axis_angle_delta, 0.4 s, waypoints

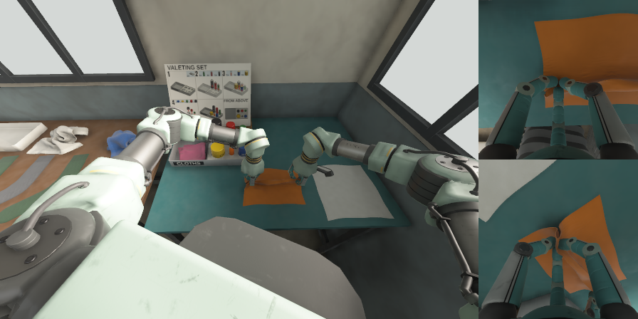R 552 -65 48, 1 0 -100, -78 63 -1, 4, tips 0 -11 147, 6 4 144, -10 4 147. L 476 125 47, 1 0 -100, 77 -63 0, 5, tips 0 11 147, 11 -3 147, -8 -4 145. Base. Head 22 50. Camera 99 30 652, 59 24 -77, 38 -93 0

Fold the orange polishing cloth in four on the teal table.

right position: 0.1 0.0 0.6; gripper: 0.0; thumb: 0.0 0.1 0.0; index: -0.6 -0.4 -0.4; middle: 0.1 0.1 -0.1
left position: 0.0 0.0 0.6; rotation: -0.65 0.76 -0.05 0.3; gripper: 0.0; thumb: 0.0 -0.1 -0.1; index: -0.2 -0.2 -0.1; middle: 0.9 0.4 -0.5
base: 0.0 0.0 0.0
